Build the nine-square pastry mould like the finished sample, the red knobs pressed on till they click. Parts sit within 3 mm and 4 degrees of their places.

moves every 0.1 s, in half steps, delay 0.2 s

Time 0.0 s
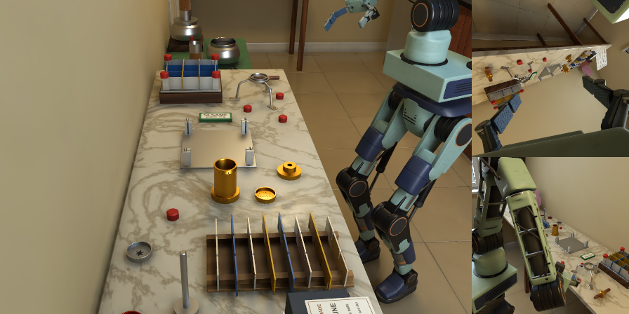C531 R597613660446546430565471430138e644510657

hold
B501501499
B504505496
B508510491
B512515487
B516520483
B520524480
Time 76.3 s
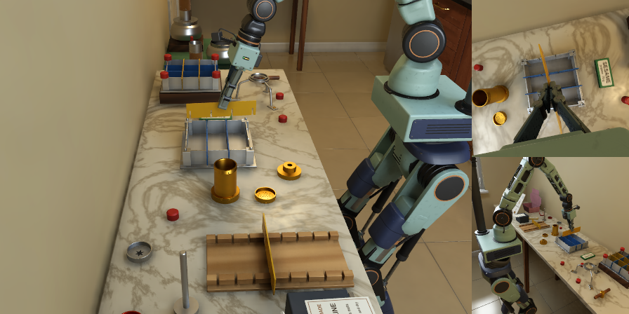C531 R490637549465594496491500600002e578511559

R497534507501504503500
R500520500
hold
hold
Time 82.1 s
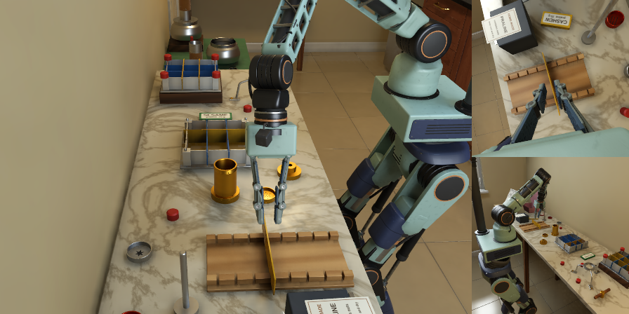C531 R518646429502593464400500495022e550542525

R499508502
R499502502500500500500
hold
hold
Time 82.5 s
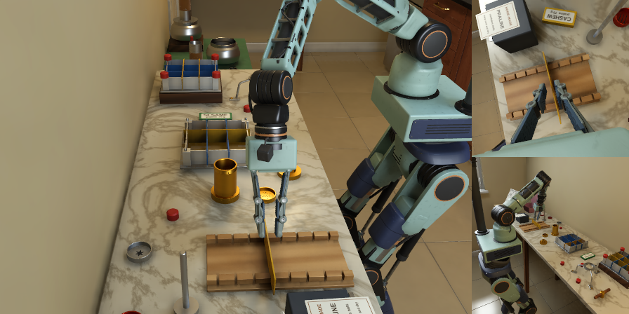C531 R518650429502593463400499494022e550543525

hold
R500518500
R499536502502500501500
R497546501
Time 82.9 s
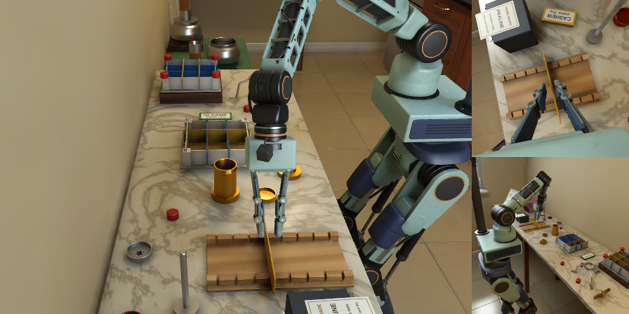C531 R518650429502593463400499494022e550543525

R499538497
R500526500
R500514500
hold
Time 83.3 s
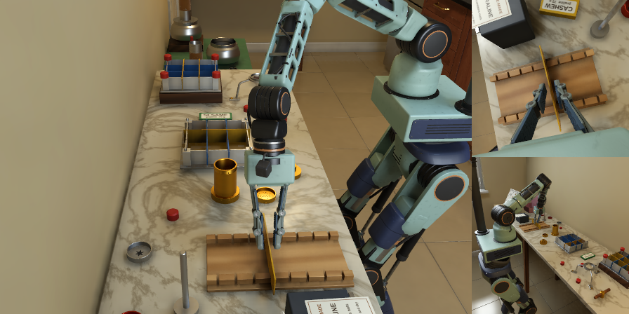C531 R518659429502593464400499494022e548548523

hold
R500500500500500500478
hold
hold
hold
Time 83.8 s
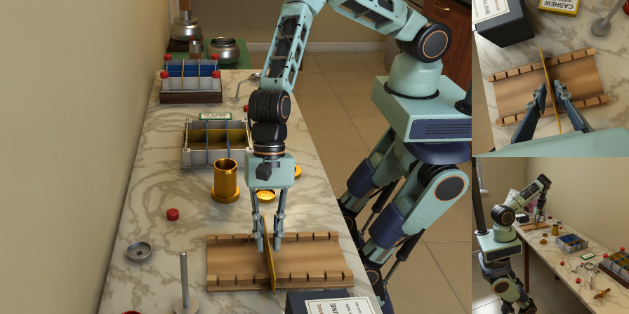C531 R518660429501593464400499494019e548548522

hold
hold
hold
hold
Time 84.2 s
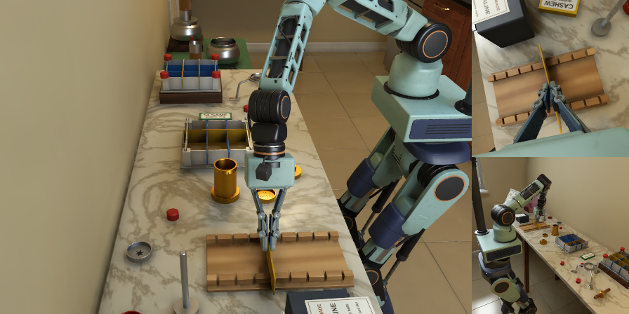C531 R518660429501593464400499494002e548548522

R500474500
R499446502
R500416504
R499406511500504500500
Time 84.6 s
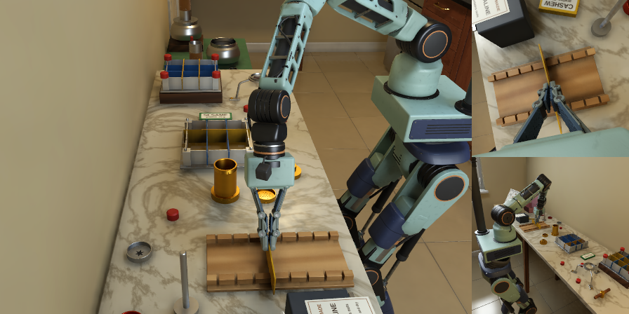C531 R518656429501593464400499494002e549545524

R493410534500516500500
R485426564500526500500
R481452582501532498500e533444557
R477476586501536498500
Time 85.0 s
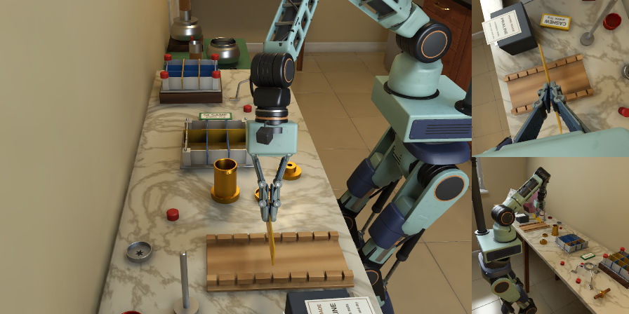C531 R517639432499593464400499500002e554535528

R476492588501538498500
R477496591500538500500
R477498591500538500500
R475500590500538500500
